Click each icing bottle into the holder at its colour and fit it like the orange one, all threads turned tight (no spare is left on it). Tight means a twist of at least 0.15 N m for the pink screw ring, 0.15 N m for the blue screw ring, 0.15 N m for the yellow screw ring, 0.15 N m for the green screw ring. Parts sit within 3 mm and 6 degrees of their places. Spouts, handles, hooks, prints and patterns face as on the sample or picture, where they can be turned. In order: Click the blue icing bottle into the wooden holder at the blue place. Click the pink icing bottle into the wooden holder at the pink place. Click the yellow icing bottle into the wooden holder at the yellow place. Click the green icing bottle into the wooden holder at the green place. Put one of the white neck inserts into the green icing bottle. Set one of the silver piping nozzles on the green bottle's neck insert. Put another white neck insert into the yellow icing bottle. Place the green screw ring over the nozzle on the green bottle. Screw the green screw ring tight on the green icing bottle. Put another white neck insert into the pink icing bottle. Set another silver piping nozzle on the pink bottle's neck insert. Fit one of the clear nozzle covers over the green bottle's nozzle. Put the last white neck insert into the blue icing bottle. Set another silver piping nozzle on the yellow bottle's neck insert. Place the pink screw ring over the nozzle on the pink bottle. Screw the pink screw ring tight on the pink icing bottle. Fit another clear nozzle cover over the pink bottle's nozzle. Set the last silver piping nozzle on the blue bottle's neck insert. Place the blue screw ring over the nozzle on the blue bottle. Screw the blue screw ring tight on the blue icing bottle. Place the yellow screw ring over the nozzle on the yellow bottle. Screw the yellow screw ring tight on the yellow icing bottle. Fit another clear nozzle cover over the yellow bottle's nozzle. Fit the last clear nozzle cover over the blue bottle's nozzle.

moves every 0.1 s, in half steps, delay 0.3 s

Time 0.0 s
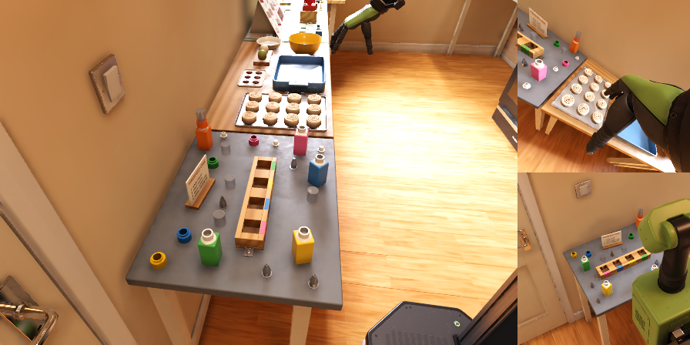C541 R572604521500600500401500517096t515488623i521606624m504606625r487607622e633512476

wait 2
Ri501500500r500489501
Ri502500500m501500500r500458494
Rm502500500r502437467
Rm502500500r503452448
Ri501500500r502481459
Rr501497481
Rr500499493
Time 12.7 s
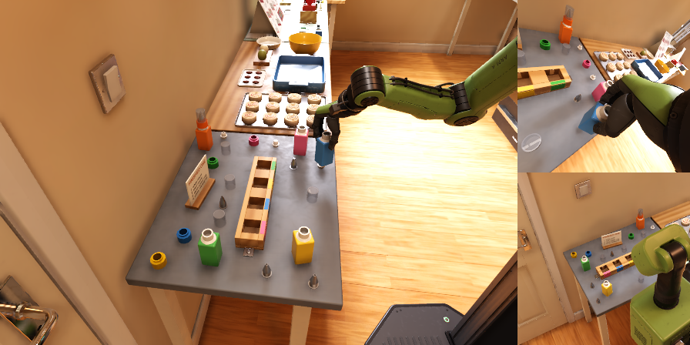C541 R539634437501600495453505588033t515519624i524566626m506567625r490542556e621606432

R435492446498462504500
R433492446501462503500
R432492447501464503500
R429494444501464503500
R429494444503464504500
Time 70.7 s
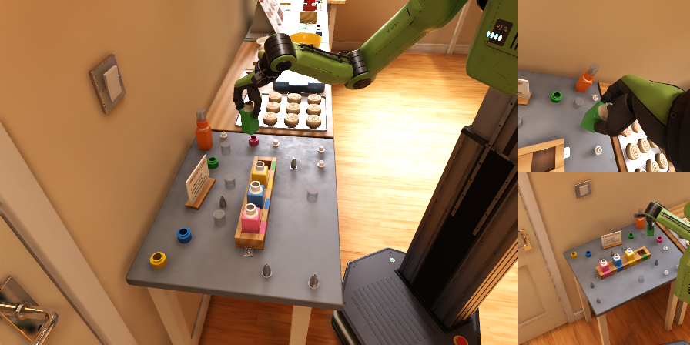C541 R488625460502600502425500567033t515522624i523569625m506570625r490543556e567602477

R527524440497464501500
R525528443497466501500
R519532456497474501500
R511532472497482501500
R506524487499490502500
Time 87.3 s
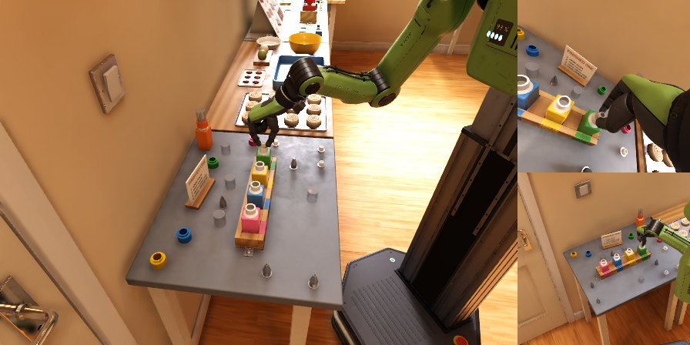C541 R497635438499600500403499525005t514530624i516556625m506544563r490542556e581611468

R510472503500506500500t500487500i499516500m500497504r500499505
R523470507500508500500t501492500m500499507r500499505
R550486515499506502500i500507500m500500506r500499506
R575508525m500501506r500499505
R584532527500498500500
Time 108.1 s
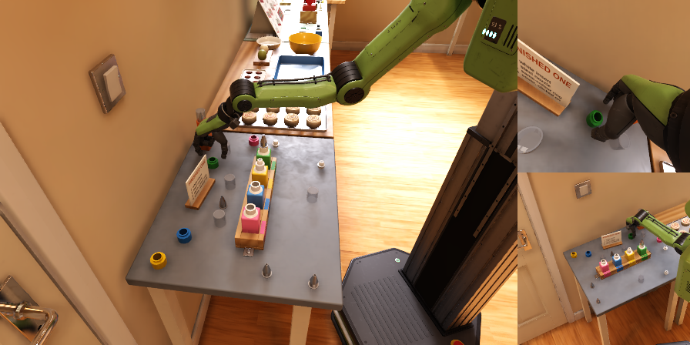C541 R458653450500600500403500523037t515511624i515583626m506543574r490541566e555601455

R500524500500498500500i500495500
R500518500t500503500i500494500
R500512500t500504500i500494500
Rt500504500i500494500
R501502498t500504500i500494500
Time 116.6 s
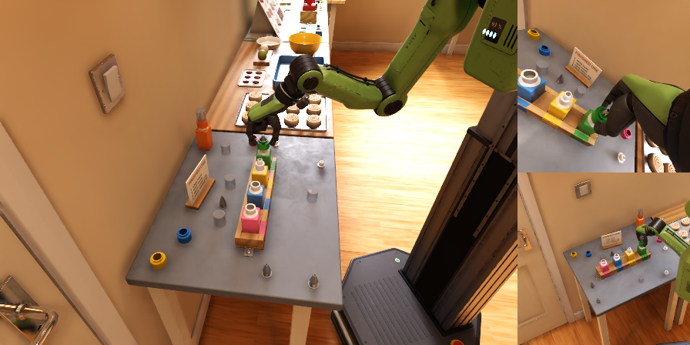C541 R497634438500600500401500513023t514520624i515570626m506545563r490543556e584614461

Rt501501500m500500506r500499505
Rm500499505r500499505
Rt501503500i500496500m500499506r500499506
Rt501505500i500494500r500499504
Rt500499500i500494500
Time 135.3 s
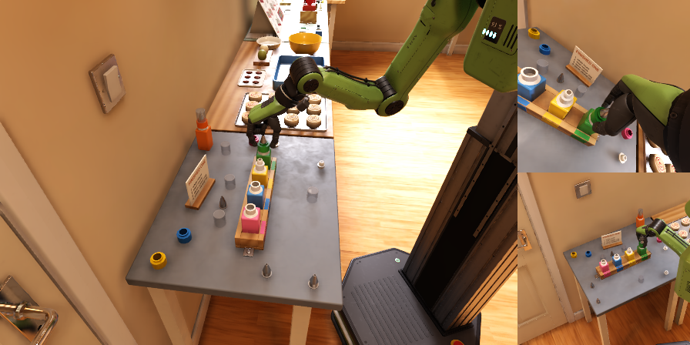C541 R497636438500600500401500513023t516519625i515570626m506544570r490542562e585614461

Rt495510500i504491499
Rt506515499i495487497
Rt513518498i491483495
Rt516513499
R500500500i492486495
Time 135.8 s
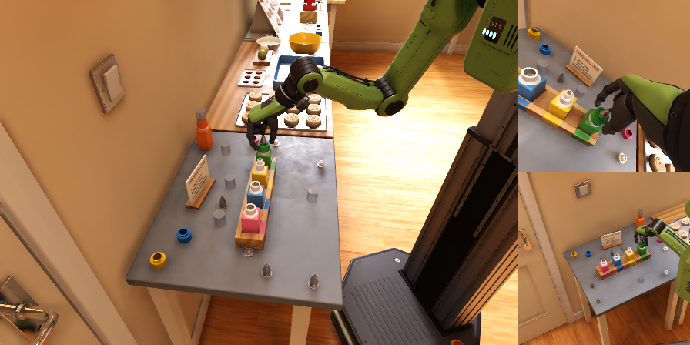C541 R497636438500600500401500513010t498527625i532561625m506544570r490542562e585614461

Rt515513498
Rt515514497i492486494
Rt515516496i492485494
Rt515517495i492485493
Rt514518494i493484493
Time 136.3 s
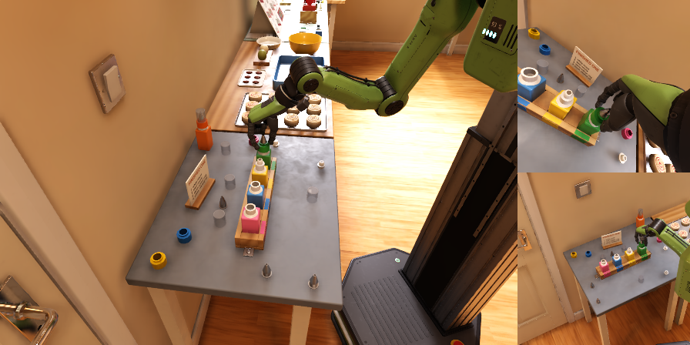C541 R497635438500600500401500513012t503526625i528562626m506544570r490542562e585614461

Rt512520494i495482494
Rt510520494
Rt502500499i498501500
Rt500497500i500503500
Rt500496500i500504500
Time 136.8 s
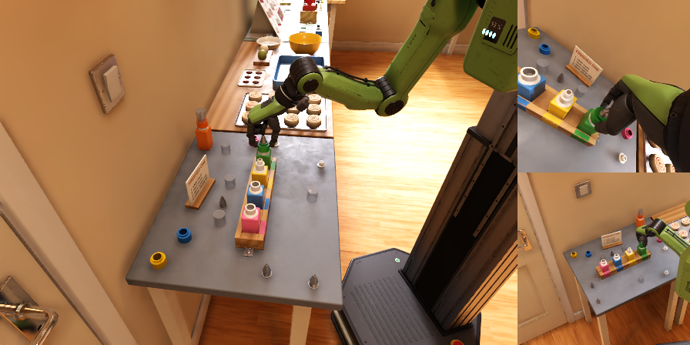C541 R497636438500600500401500513017t516523625i515566625m506544570r490542562e585614461

Rt496497500i502503500
Rt490499500i509500500
Rt484504500i515496500
Rt483508500i515493500
Rt491509500i508492499
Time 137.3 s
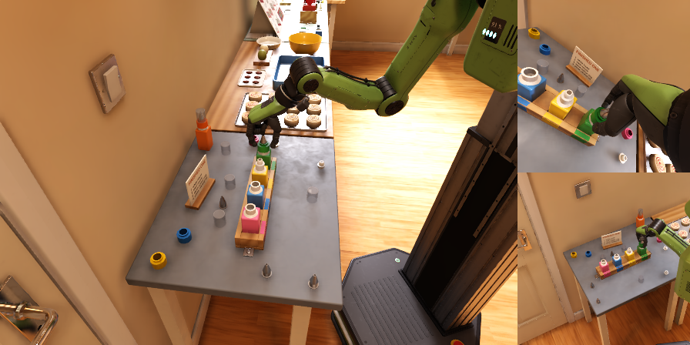C541 R497636438500600500401500513023t516519625i515570626m506544570r490542562e585614461

Rt502513500i499488498
Rt511517498i492484495
Rt513517497i491483494
Rt515512499i491486495
Rt515512499
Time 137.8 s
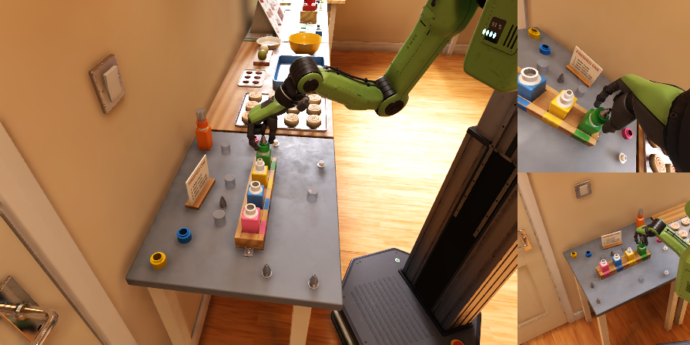C541 R497636438500600500401500513009t499528625i532560625m506544570r490542562e585614461

Rt515513497i491486494
Rt515515496
Rt515517495i493485493
Rt514518495i493484494
Rt513519495i494483494
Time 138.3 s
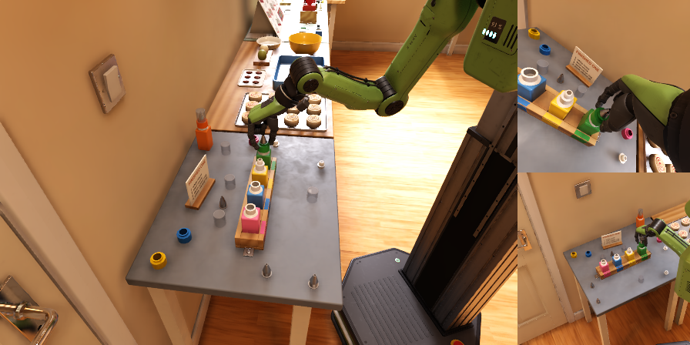C541 R497636438500600500401500513014t504525625i527562626m506544570r490542562e585614461

Rt511520494i496482494
hold
Rt501499500i498502500
Rt499496500i499505500
Rt498496500i500505500
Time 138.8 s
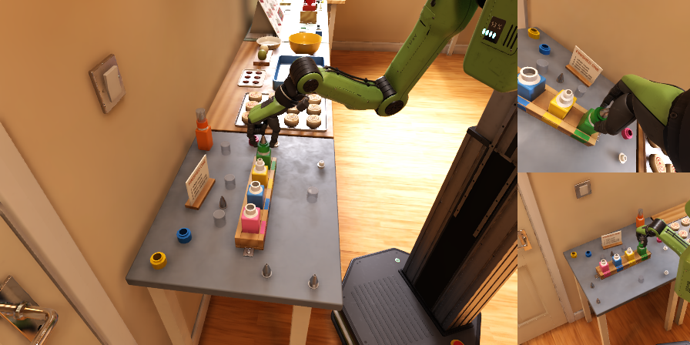C541 R497636438500600500401500513018t517523625i515566626m506544570r490542562e585614461

Rt492498500i506502500
Rt485502500i513498500
Rt482506500i516493500
Rt488508499i512492499
Rt498511499i503490498
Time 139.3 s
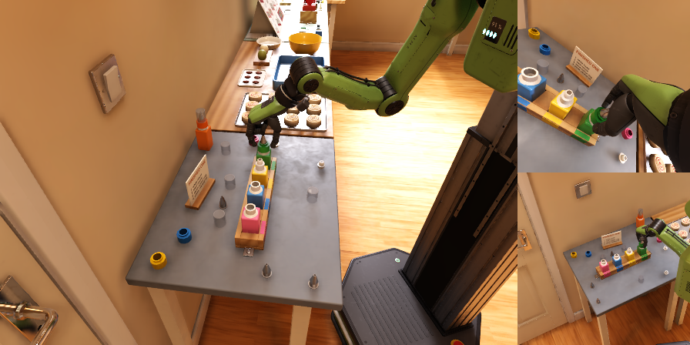C541 R497636438500600500401500513024t514519625i516571626m506544570r490542562e585614461

Rt508515499i494486497
Rt513518498i491483495
Rt515512499i492486495
Rt515512499i492486495
R500502500t515512498
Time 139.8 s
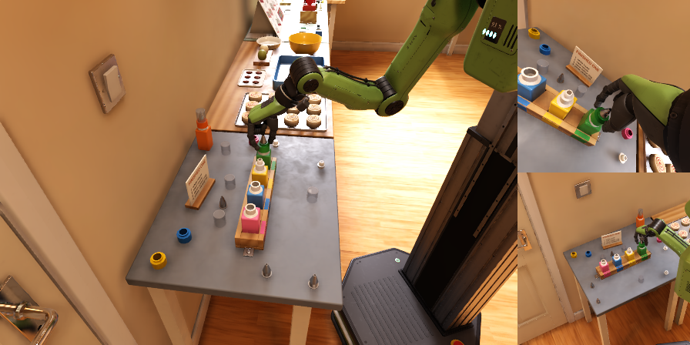C541 R497636438500600500401500513009t499528624i531560625m506544570r490542562e585614461

Rt515514497i491486494
Rt516515496
Rt515517495i492485493
Rt514518494i494483493
Rt513520495
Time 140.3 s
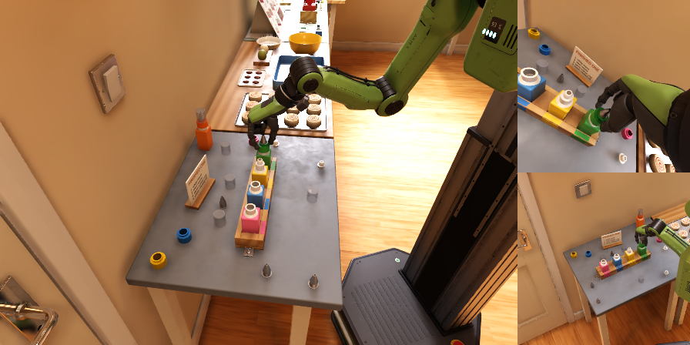C541 R497635438500600500401500513012t503526625i527562626m506544570r490542562e585614461

Rt510521494i499482494
Rt502500500i498501500
Rt501497499i499504500
Rt500496500i500504500
Rt496497500i504502500
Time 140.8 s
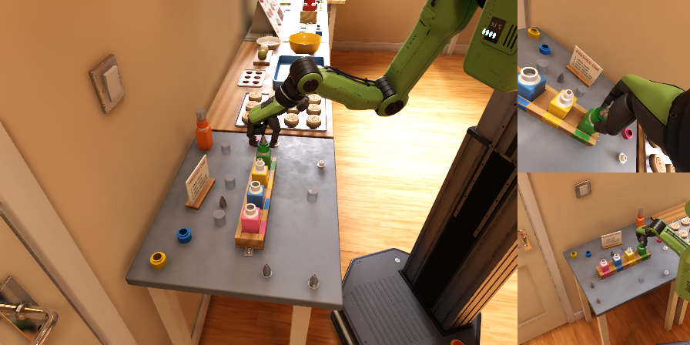C541 R497636438500600500401500513018t516522625i515566625m506544570r490542562e585614461

Rt488500500i510499500
Rt483505500i515495500
Rt484508500i514493500
Rt493510500i506492499
Rt504514499i497487497
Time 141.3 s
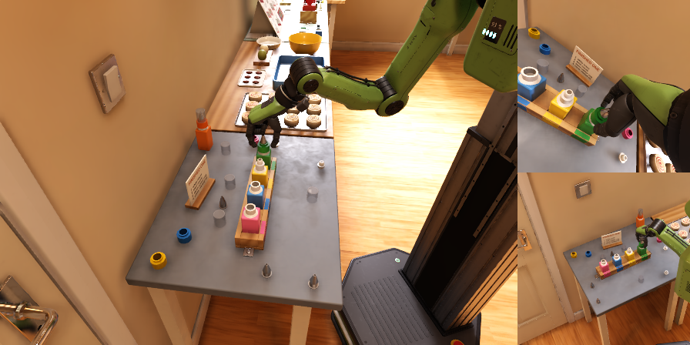C541 R497636438500600500401500513023t508519625i522569626m506544570r490542562e585614461

Rt512517498i491483495
Rt516512499
Ri492486495
Rt515513498
Rt514514497i492486494
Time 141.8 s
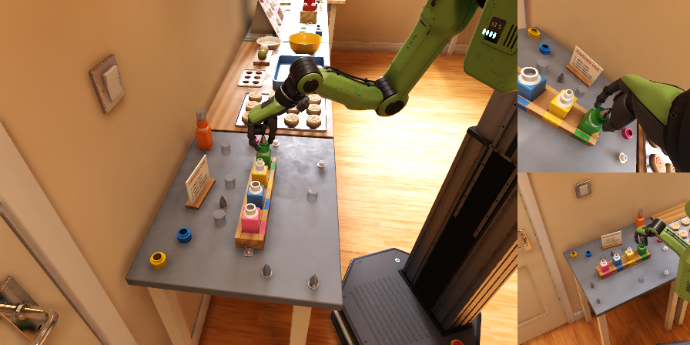C541 R497636438500600500401500513008t499529624i531560625m506544570r490542562e585614461

Rt515515496i492485493
Rt515516495i492485493
Rt514518495i493484494
Rt513519495i495483494
Rt511520494
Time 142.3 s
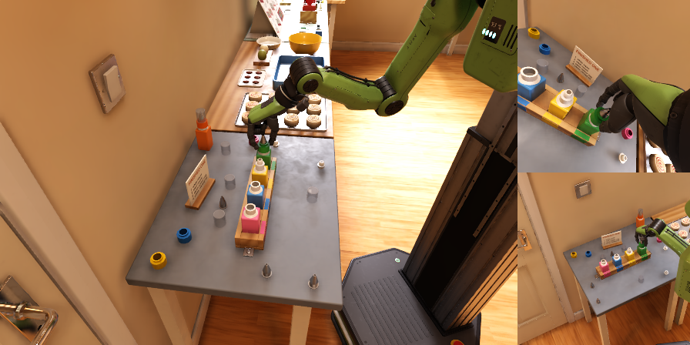C541 R497636438500600500401500513014t505525625i526563626m506544570r490542562e585614461

R501496498500500500500t504500500i497500500
Rt501498500i498503500
Rt501496500i499504500
Rt499497499i501503499
Rt492499499i508501499
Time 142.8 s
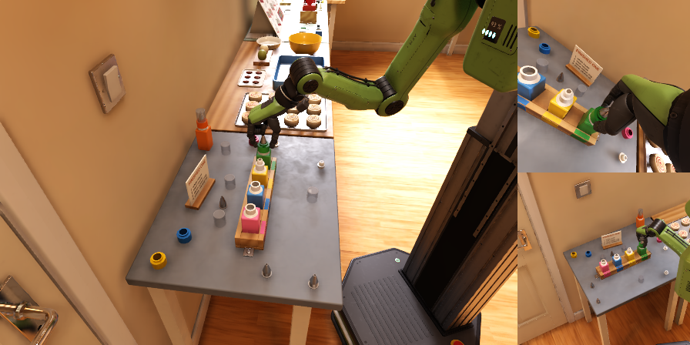C541 R497636438500600500401500513019t516522625i515568626m506544570r490542562e585614461

Rt485503500i514497500
Rt483507500i516493500
Rt489508500i510492500
Rt499512500i500489499
Rt509516499i492485496
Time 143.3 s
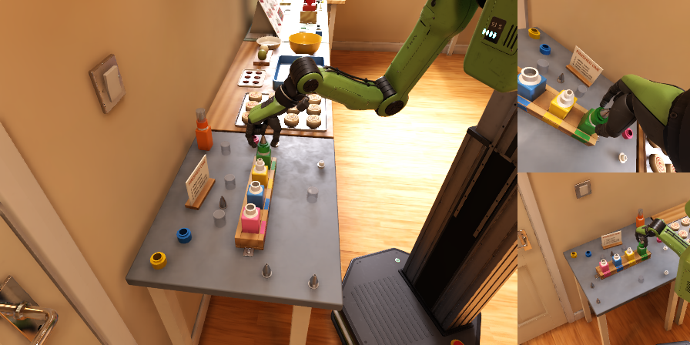C541 R497636438500600500401500513021t505520625i526569625m506544570r490542562e585614461

Rt513518498i491483494
Rt515512499i492486495
Rt515511499
Rt516512498i492486494
Rt515514497i492486494
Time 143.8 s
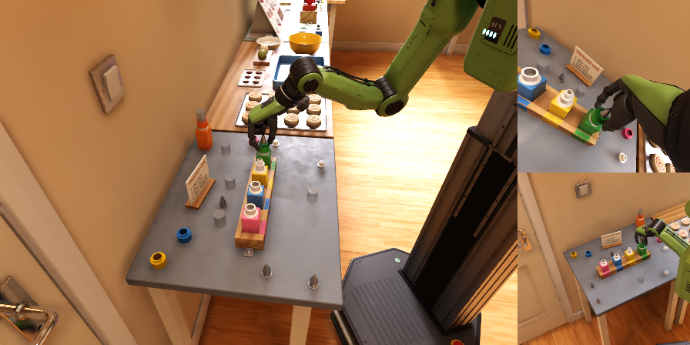C541 R497636438500600500401500513007t499530624i530560625m506544570r490542562e585614461

Rt515515496i492485494
Rt515517495i493484494
Rt513518494i494483493
Rt512519494
Ri499482494
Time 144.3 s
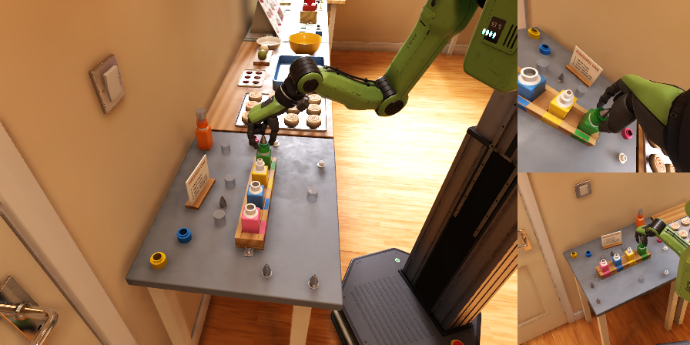C541 R497636438500600500401500513014t507525625i524564626m506544570r490542562e585614461

Rt502499500i498502500
Rt501495500i499505500
Rt500495500
Rt494497500i504502500
Rt487501500i512499500
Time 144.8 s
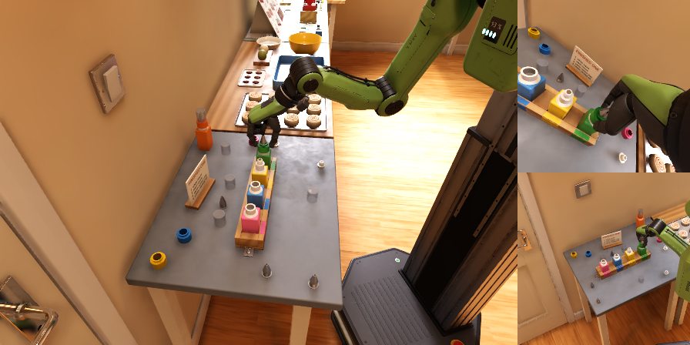C541 R497636438500600500401500513019t516522625i515568626m506544570r490542562e585614461

Rt483506500i516494500
Rt486508500i514493500
Rt495510500i504491499
Rt506515499i495486497
Rt513518498i491482495
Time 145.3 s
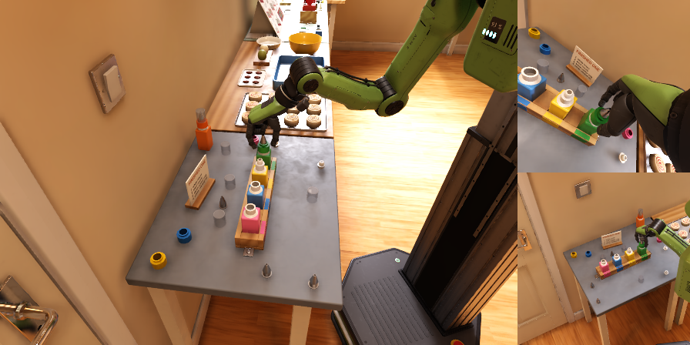C541 R497636438500600500401500513019t501522625i530567626m506544570r490542562e585614461

Rt516512499i492486495
hold
Rt515512498i491486494
Rt514514497i491486494
R500502500t515515496
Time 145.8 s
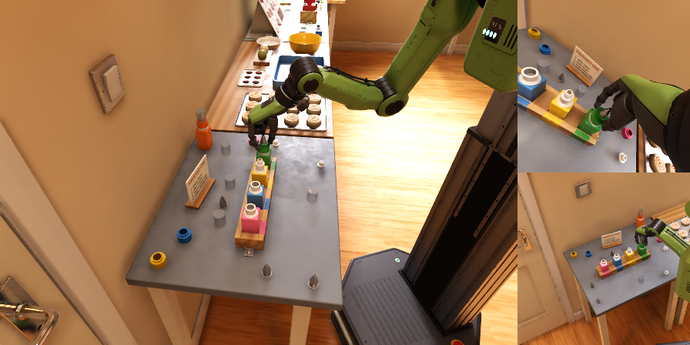C541 R497636438500600500401500513008t500529625i531559625m506544570r490542562e585614461

Rt515517495i493485493
Rt515518495i494484493
Rt515519495i495483494
Ri497483494
Rt510499500i496502500
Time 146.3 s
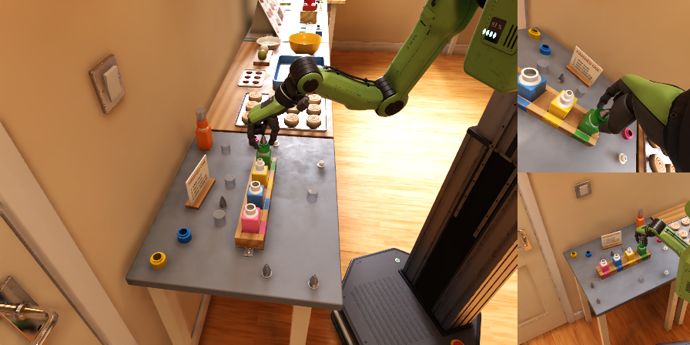C541 R497636438500600500401500512015t506524624i522564626m506544570r490542562e585614461

Rt510496500i497504500
Rt508495500i497505500
Rt500497500i501503500
Rt490500500i508500500
Rt484504500i515496500
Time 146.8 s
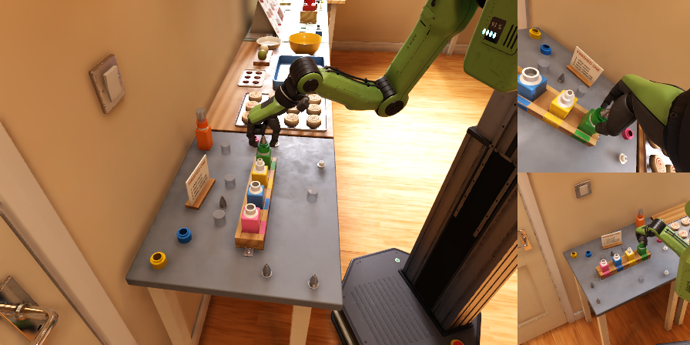C541 R497636438500600500401500512021t515520624i515569626m506544570r490542562e585614461

Rt484508500i516493500
Rt491509500i508492499
Rt502513500i498488498
R500500500t511517498i492484495
Rt513517497i491483494
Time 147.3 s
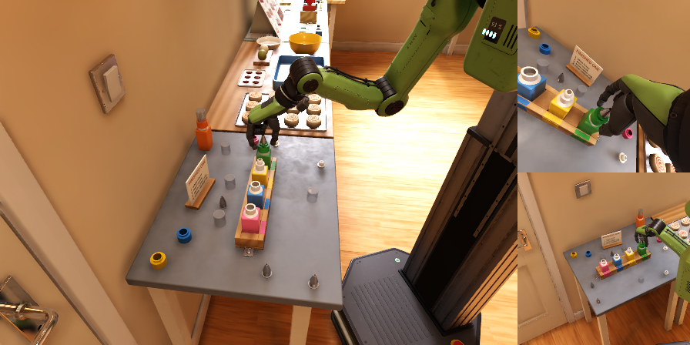C541 R497636438500600500401500513016t498523625i532565626m506544570r490542562e585614461

Rt516512499i492486495
Rt516511499
Rt517512498i492486494
Rt516514497i491485494
Rt516515496
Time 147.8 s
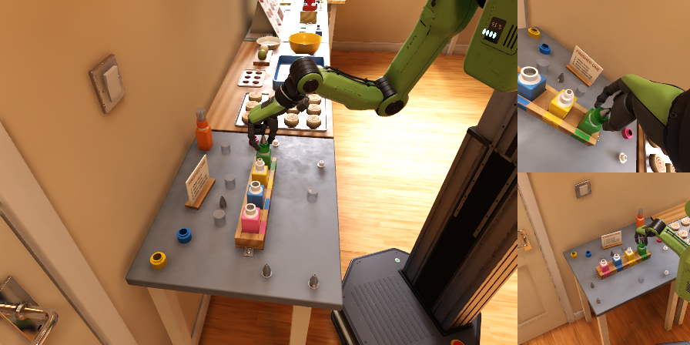C541 R497636438500600500401500513008t499530624i530561625m506544570r490542562e585614461

Rt517516495i493485493
Ri494484493
Rt517518495i495484494
hold
Rt511513498i499489497
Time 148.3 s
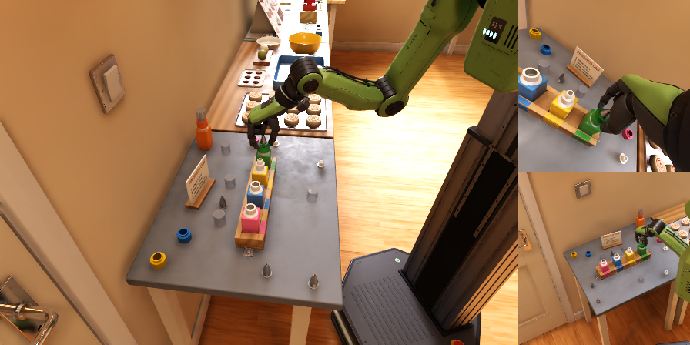C541 R497636437500600500401500512013t504525624i522563625m506544570r490542562e585614461

Rt510502500i498499499
Rt510494501i497506500
Ri497506500
hold
Rt500498500i500501500
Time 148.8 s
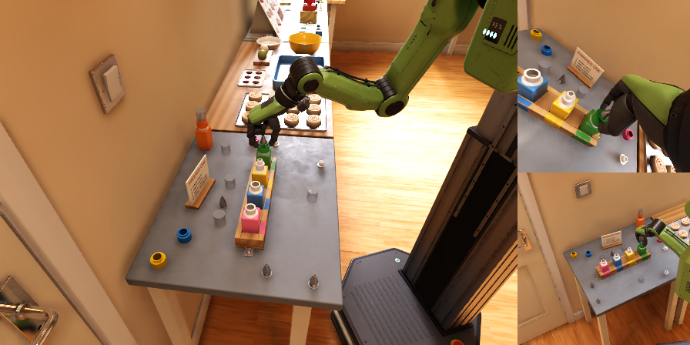C541 R497635437500600500401500512016t507524624i517565625m506544570r490542562e585614460

Ri501500500
Rt500501500i500501500
Rt500502500i500502500m500500502r500499501
Rt499502500i500503500r500499504
Ri500502500m500500502r500499504
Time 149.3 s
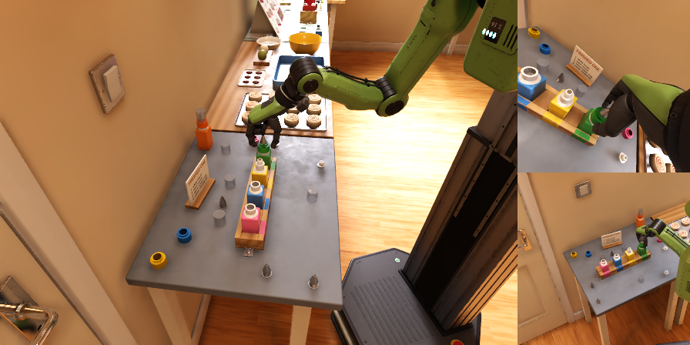C541 R497636438500600500401500513025t516518625i515571625m506544570r490542562e585614461

Rt499496500i500505500m500500502
hold
R500494500m500499502
R500486500
R500472500500502500500m500500501
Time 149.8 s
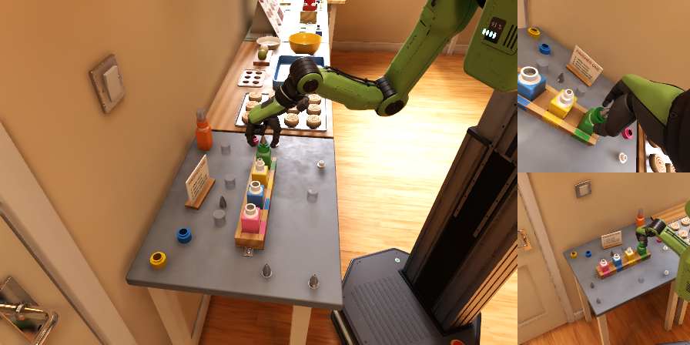C541 R497636438500600500401500513027t515518625i515576625m506544573r490540566e585614461

R500456500500504500500
R503444499500506500500
R511442501
R530458503502502501500
R554490508
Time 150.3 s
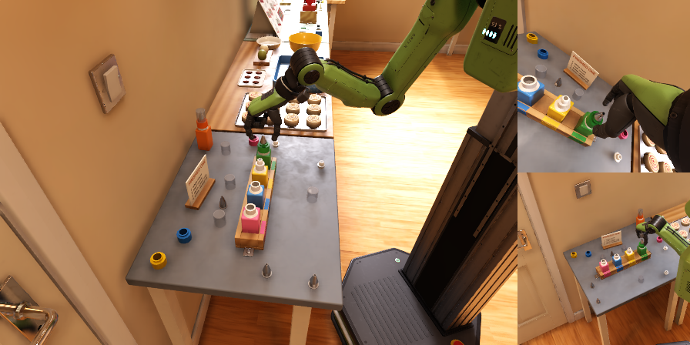C541 R497627438500600500401500515030t515516625i515578625m506544575r490540566e581613461

R573520511501496503500
R582540513501492503500
R585552512502490501500
R582558510500490500500
R579560511500488500500
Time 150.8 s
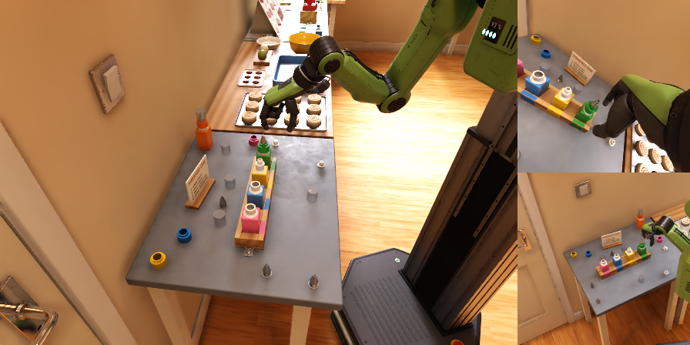C541 R510625440498600501401498514030t515516625i515578625m506544575r490540566e588614465

R579562511499488497500
R575564510499488497500
R567562508497488496500
R552556507499490497500
R531546504499494497500
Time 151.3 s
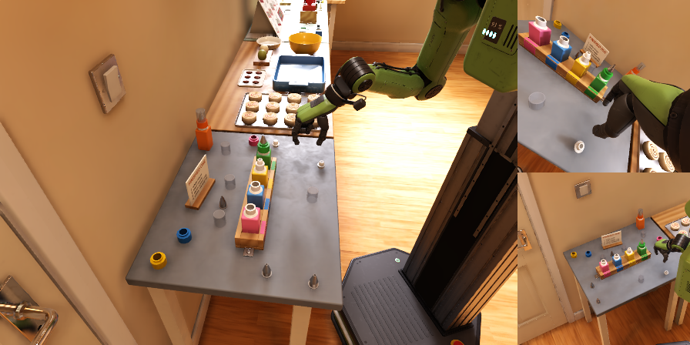C541 R532640443498600501400498504030t515516625i515578625m506544575r490540566e617611477

R515536501498496499500
R505520498
R503508499
R500502500
hold
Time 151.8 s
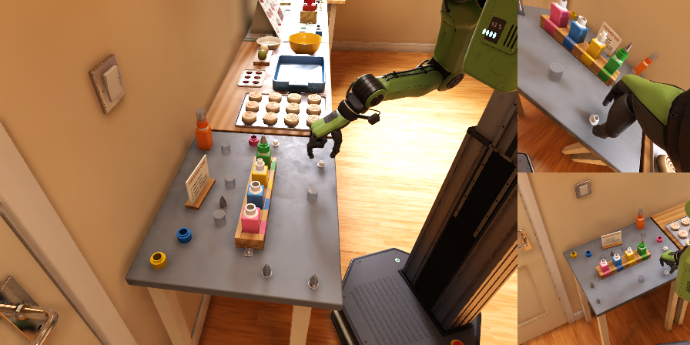C541 R541653445500600500400500497030t515516625i515578625m506544575r490540566e631606481

hold
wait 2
R498508499t500506500i500495500
R498516499501498498500
R500520500t500505500i500495500
R500520500500498500500t500505500i500495500
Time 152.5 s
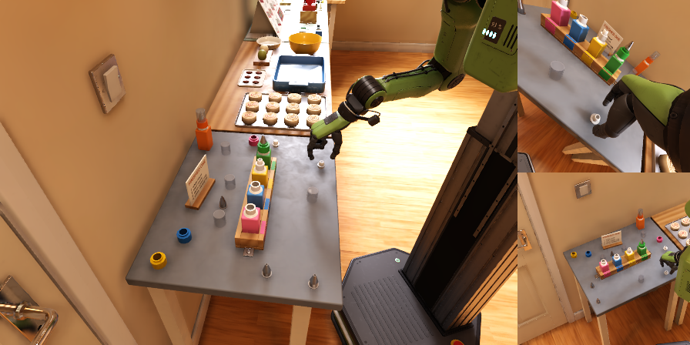C541 R541654445500600500400500497030t515516625i515577625m506544575r490540566e632606480

R500518500t500504500i500495500
R500510500500498500500t500505500i500495500
R500504500t500505500i500495500
Rt500505500i500495500
Rt500505500i500495500
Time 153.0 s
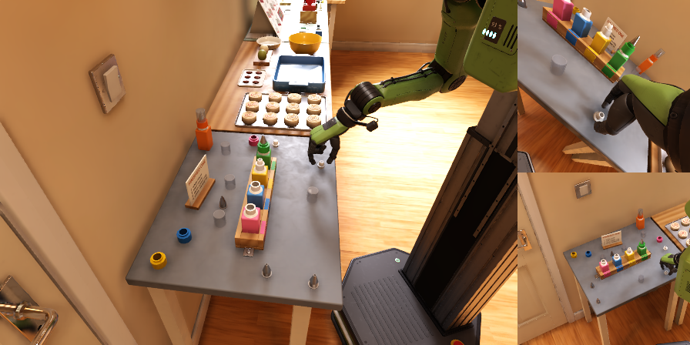C541 R541658445500600500400500496018t515524625i515570625m506544575r490540566e632606479

Rt500505500i500495500
Rt500505500i501495500
Rt500505500i501495500
Ri501494500
Rt500506498i500494498m500500499
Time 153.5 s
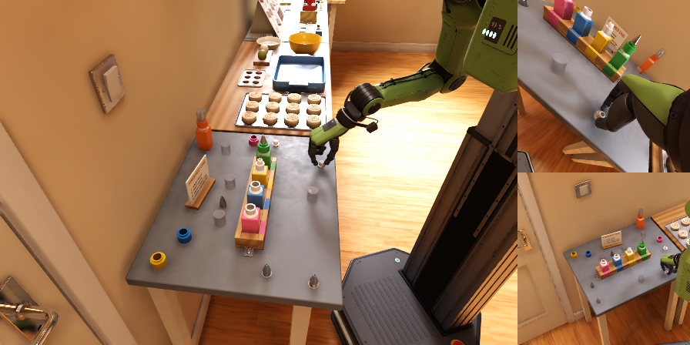C541 R541659445500600500400500495006t515532625i515561626m506544575r490540566e632606479

Rt501511496i501490496m500500497r500500497
Rt502516494i502486494
Rm500500497r500500497
Rm500500497r500500497
Rm500500497r500500497
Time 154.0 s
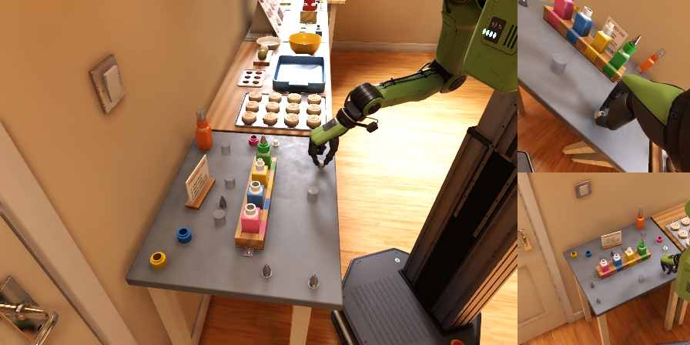C541 R541659445500600500400500495003t515534625i516559626m506544573r490540565e632606479

Ri503486495m500500497r500500497
hold
Rm500500497r500501497
hold
Rm500500497r500501498
